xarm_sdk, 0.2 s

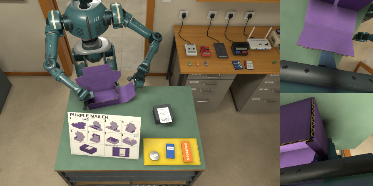R 459 -97 910, -53 4 -85, 0 -100 -4, 9. L 481 245 933, 0 -27 -96, -100 0 0, 0. Base. Camera 1459 14 2269, -57 16 -81, 24 97 2
right.set_servo_cartesian([458.5, -96.8, 909.9, -177.4, 31.8, 1.2])
right.set_gripper_position(69)
left.set_servo_cartesian([480.9, 245.2, 933.0, -179.8, -15.7, -90.3])
left.set_gripper_position(0)
base.move(0.0, 0.0, 0.0)

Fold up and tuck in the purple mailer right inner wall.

right.set_servo_cartesian([456.6, -96.4, 902.8, -177.9, 33.2, 0.8])
right.set_gripper_position(36)
left.set_servo_cartesian([483.0, 224.2, 947.9, -182.7, -16.3, -86.4])
base.move(0.1, 0.1, 0.0)
